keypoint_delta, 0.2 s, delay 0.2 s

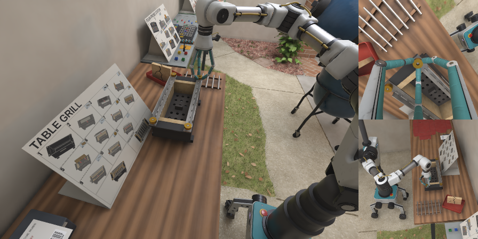R 113 465 776, 0 100 -1, 9 -1 -100, 20, tips 0 -18 198, 14 8 199, -13 8 199. Base. Camera 1462, 2 70 71, 100 -3 0

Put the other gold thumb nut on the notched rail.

R500500502541499483459499514t500526490i469479483m530478484 B500500500
